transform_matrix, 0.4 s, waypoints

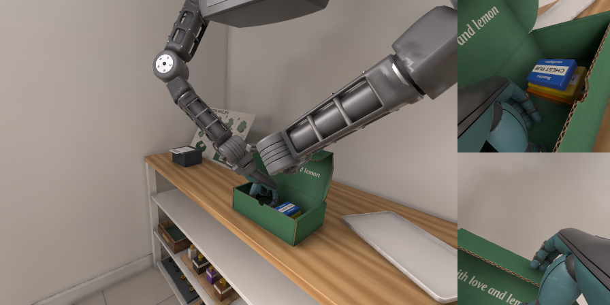R 69 -135 990, 67 21 -71, 73 -2 69, 55, tips 15 13 124, 21 79 125, 4 86 124, -13 84 120. L 33 -32 797, 0 -1 -100, -81 59 0, 30, tips 12 -23 124, 23 -67 125, 6 -69 125, -10 -41 65. Base. Camera -508 -445 1185, 65 71 -29, 74 -67 3
right matrix: -0.130 0.727 0.674 0.069 0.978 -0.019 0.208 -0.135 0.164 0.686 -0.708 0.990; gripper: 0.055; thumb: 0.015 0.013 0.124; index: 0.021 0.079 0.125; middle: 0.004 0.086 0.124; ring: -0.013 0.084 0.120
left matrix: -0.592 -0.806 -0.003 0.033 -0.806 0.592 -0.009 -0.032 0.008 -0.003 -1.000 0.797; gripper: 0.030; thumb: 0.012 -0.023 0.124; index: 0.023 -0.067 0.125; middle: 0.006 -0.069 0.125; ring: -0.010 -0.041 0.065
base: 0.000 0.000 0.000

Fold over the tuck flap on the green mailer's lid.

right matrix: -0.131 0.715 0.687 0.073 0.977 -0.023 0.210 -0.136 0.166 0.699 -0.695 0.964; gripper: 0.048; thumb: 0.015 0.015 0.124; index: 0.021 0.078 0.125; middle: 0.004 0.079 0.123; ring: -0.011 0.084 0.120
left matrix: -0.588 -0.809 0.017 0.034 -0.809 0.588 -0.013 -0.030 0.000 -0.021 -1.000 0.790; thumb: 0.015 -0.025 0.125; index: 0.023 -0.069 0.126; ring: -0.010 -0.040 0.064
